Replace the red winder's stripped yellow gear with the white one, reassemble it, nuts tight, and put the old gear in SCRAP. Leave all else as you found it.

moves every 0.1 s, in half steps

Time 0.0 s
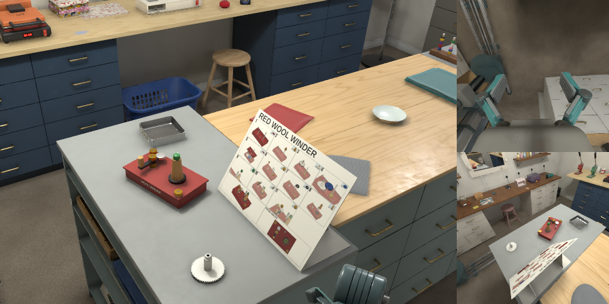C534 R558709380500600501584499555096e548663359

hold
R500498500
R500490500e500490500
R500478500e500478500
R500464500e500464500
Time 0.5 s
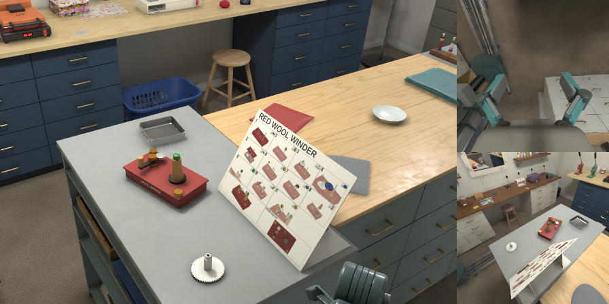C534 R558707380500600501584499555096e548661359

R500452500e500452500
R500442500e500442500
R500434500e500434500
R500434500e499436502
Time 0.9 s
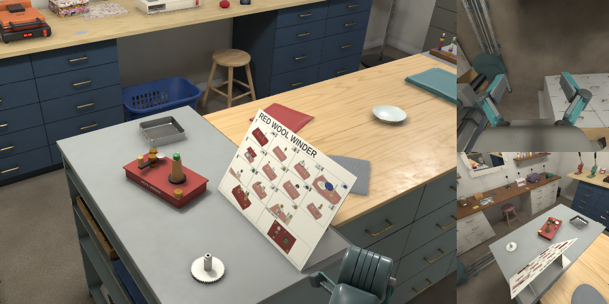C534 R558697380500600501584499555096e548652359

R500440500e500440500
R500444500e500444500
R500442500e500442500
R500442500e500442500
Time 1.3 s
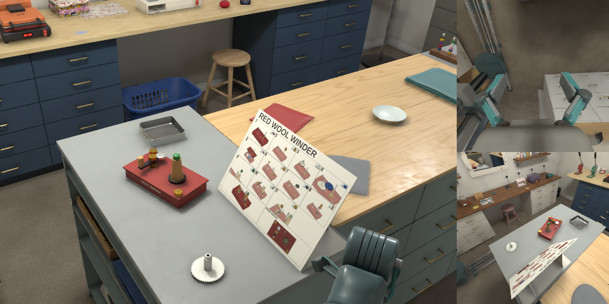C534 R558687380500600501584499555096e548642359

R500442500e500442500
R500442500e500442500
R500442500e500442500
R500444500e500444500
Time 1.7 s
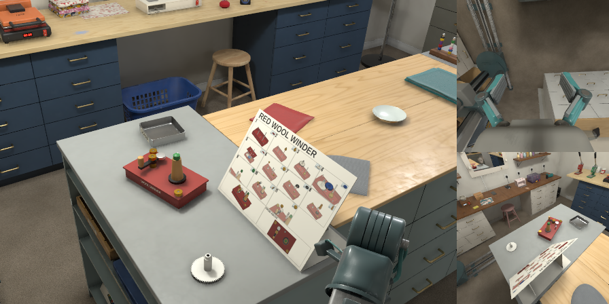C534 R558677380500600501584499555096e548632359

R500446500e500446500
R500448500e500448500
R500450500e500448500
R500446500e500446500
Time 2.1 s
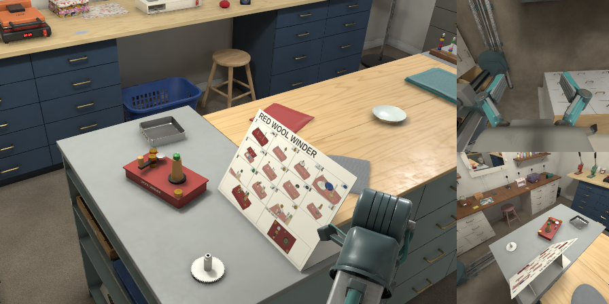C534 R558668380500600501584499555096e548623359

R500442500e500442500
R500442500e500442500
R500446500e500446500
R500456500e500454500
